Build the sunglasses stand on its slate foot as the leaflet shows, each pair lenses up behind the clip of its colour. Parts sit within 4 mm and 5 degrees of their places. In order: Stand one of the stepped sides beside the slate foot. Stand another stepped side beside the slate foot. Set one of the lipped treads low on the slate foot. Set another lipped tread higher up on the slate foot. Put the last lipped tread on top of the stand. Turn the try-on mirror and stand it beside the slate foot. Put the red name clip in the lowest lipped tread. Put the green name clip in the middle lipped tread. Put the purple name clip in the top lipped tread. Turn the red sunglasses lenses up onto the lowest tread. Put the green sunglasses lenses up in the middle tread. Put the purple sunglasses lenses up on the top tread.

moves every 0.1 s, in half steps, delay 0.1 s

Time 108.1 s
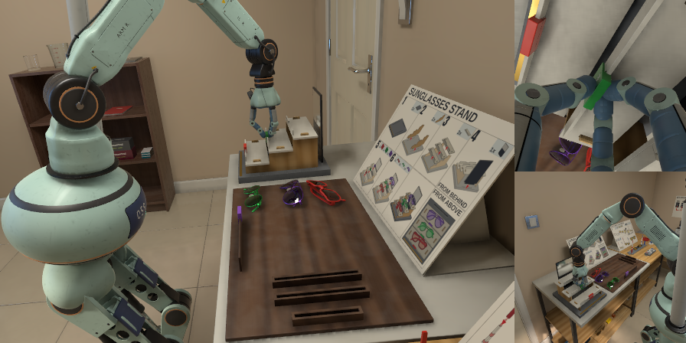C523 R500590535500600495600500503003t500488645i505506644m495506643e447471497

R500482500
R500472500
R500470500500500502500
R500478502497500506500
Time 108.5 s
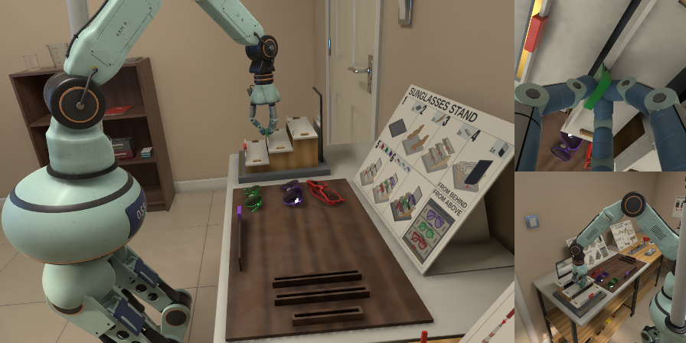C523 R500586535500600495600500503003t500488645i505506644m495506643e445470496

R500488502497500510500
R500496502495500514500
R502500502494500515500
R502502502494500515500
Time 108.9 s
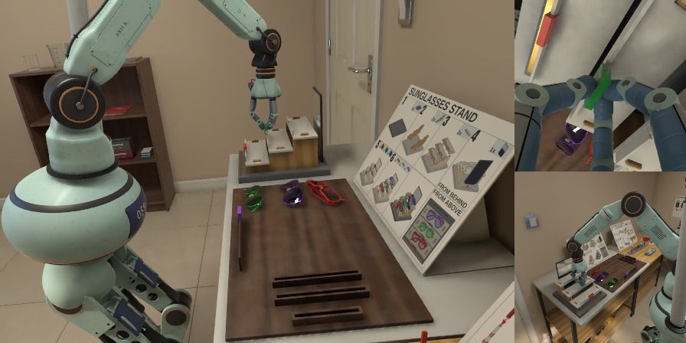C523 R499583535492599492600508502003t500488645i505506644m495506643e447472497

R502500502494500515500
R500500502494500515500
R500500502494500515500
R500500502494500515500
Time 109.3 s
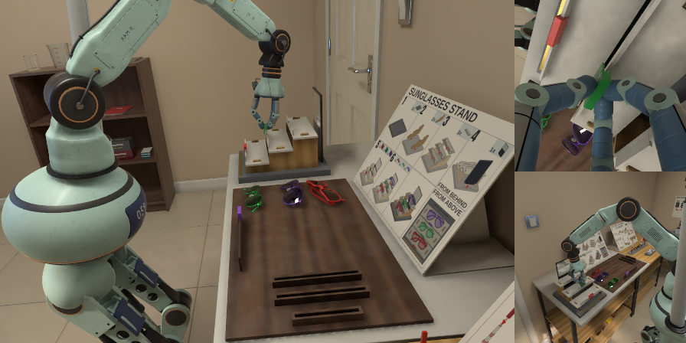C523 R499583535482598488598518502003t500488645i505506644m495506643e450476499

R500502502494500515500
R500502502495500514500
R500500502495500510500
R500500502497500506500
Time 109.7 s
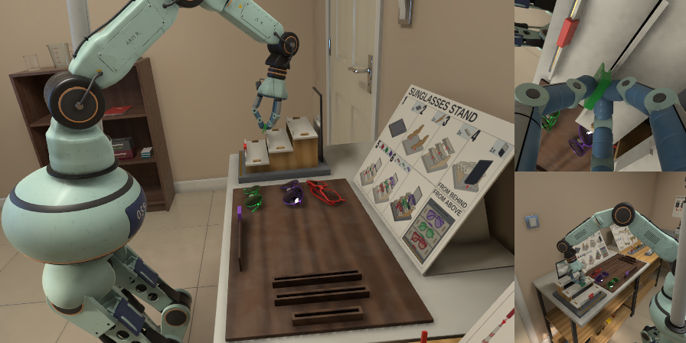C523 R499583535471595484596529501003t500488645i505506644m495506643e454482501

hold
hold
R500500498504500500500
R500500498508500501500
